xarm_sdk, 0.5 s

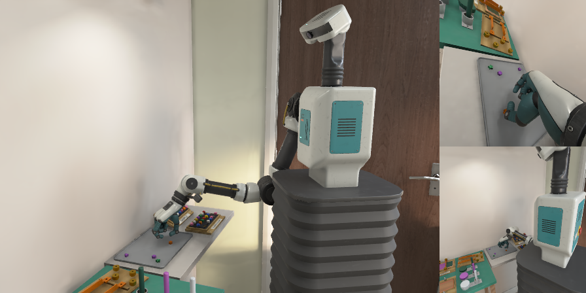R 525 -190 860, 4 2 -100, 90 44 4, 12, tips 17 28 107, 17 66 108, 6 43 74, -10 41 66, -21 39 59. Base. Camera 451 1013 1445, -11 -98 -19, -99 11 0
arm.set_servo_cartesian([524.6, -190.5, 860.1, 177.7, 0.0, 116.2])
arm.set_gripper_position(105)
arm.move_thumb(17.3, 27.9, 106.6)
arm.move_index(17.3, 66.2, 108.2)
arm.move_middle(5.8, 43.3, 74.3)
arm.move_ring(-10.2, 40.7, 66.1)
arm.move_little(-21.3, 39.4, 59.2)
base.move(0.0, 0.0, 0.0)

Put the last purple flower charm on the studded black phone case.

arm.set_servo_cartesian([565.0, -121.9, 839.8, 177.7, 0.2, 120.5])
arm.set_gripper_position(108)
arm.move_thumb(17.3, 28.0, 106.6)
arm.move_index(17.2, 66.4, 108.3)
arm.move_middle(6.2, 43.4, 74.1)
arm.move_ring(-10.2, 40.8, 66.2)
arm.move_little(-21.0, 39.3, 59.2)
